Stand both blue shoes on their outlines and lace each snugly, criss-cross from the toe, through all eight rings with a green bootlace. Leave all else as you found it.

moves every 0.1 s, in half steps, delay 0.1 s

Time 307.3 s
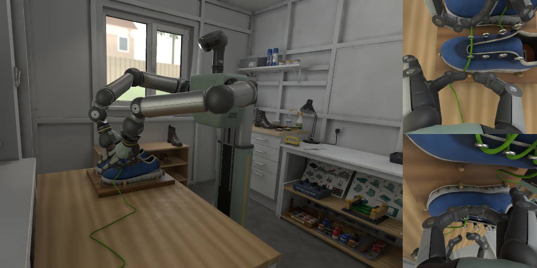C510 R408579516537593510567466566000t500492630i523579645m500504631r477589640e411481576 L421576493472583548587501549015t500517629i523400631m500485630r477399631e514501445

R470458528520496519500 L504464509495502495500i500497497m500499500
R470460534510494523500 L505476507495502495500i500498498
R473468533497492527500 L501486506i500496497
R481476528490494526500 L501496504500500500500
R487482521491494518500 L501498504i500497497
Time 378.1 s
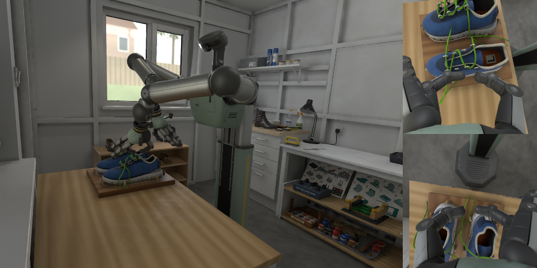C510 R455564553525595519573494432016t500483628i523601631m500516630r477603629e407459600 L432566504478582553594502535015t500517629i523398629m500484630r477397629e518488444

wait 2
R491500496496494499500 L493502495498496498500
R479502487492484499500 L483508485498492498500
R461504473487472498500 L468518471496486499500e481502507
R442504458481458497500 L459522463493480497500e475502511
R428506448477448494500 L464518468493482497500e477504508
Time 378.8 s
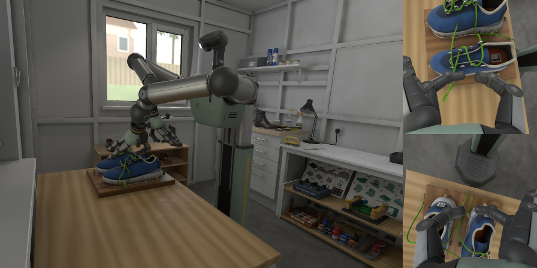C510 R449565549524596516583489445016t500483628i523601631m500516630r477603629e408459599 L427569499475583550591502542015t500517629i523398629m500484630r477397629e515488445

R417508444473440495500 L476512478496488499500e485506505
R412508441471436495500 L488504490
R414510440471436495500
R414508438471436495500
R414508440471436495500e499526474
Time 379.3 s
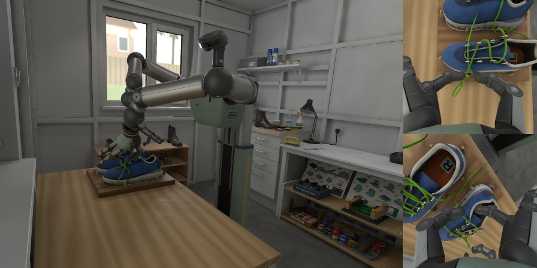C510 R426568532524597505597476502016t500483628i523601631m500516630r477603629e408460595 L422572495473585546587502549015t500517629i523398629m500484630r477397629e513489446

R419510444473440497500e495542470
R428516452475444496500e498542464
R449530466483452497500e499544462
R477544484492464499500e500544465
R495544495496476501500e499540474
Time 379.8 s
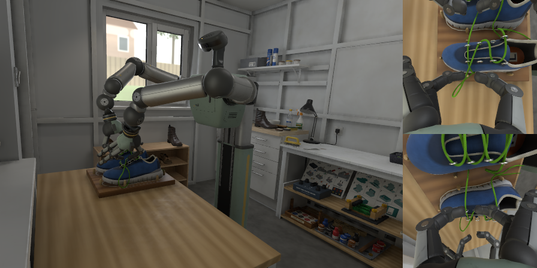C510 R407575519528596499580477555016t500483628i523601631m500516630r477603629e408470587 L422572495473585546587502549015t500517629i523398629m500484630r477397629e513489446

R500534500498484500500e499534482
R501516504e498524490
R503504504
hold
hold
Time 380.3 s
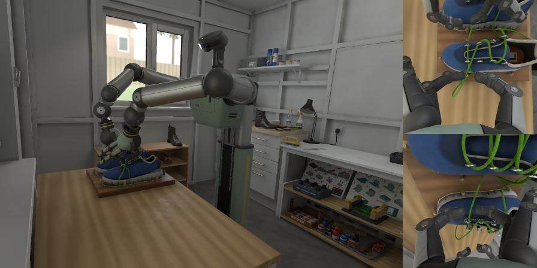C510 R407580519528596501576477561016t500483628i523601631m500516630r477603629e407475585 L422572495473585546587502549015t500517629i523398629m500484630r477397629e513489446

hold
R504500497506500499500
R507502493514502498500
R514502485524504496500
R516502479530504495500
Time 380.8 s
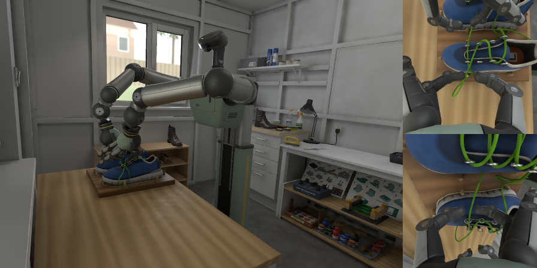C510 R408580517530595510576470557016t500483628i523601631m500516630r477603629e412476576 L422572495473585546587502549015t500517629i523398629m500484630r477397629e513489446

R518504478530504495500
R519506480528504495500t500502500i500502498m500499500
R516508489518504497500t500501500m500498499e562550428
R512510498t500503499i500499500m500494498r500498502e533536468
R505508507t500500501i500502498m500499500r500499500e506522491
